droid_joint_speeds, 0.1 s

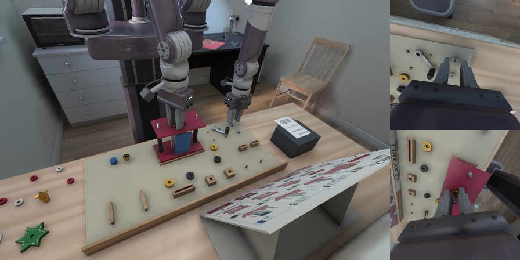R joints -26 31 36 90 0 22 -93, 401 -25 145, 0 0 -100, -87 -49 0, 21. L joints 12 44 40 98 -2 -2 -11, 353 253 44, 0 0 -100, 2 100 0, 28. Torso joints 870. Base. Camera 815 -184 497, -67 37 -65, 44 90 5

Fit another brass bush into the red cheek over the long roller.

[0.00, 0.00, 0.00, 0.00, 0.00, 0.00, 0.00, 0.66, 0.00, 0.00, 0.00, 0.00, 0.00, 0.00, 0.00, 0.70, 0.000, 0.000, 0.000, 0.00]
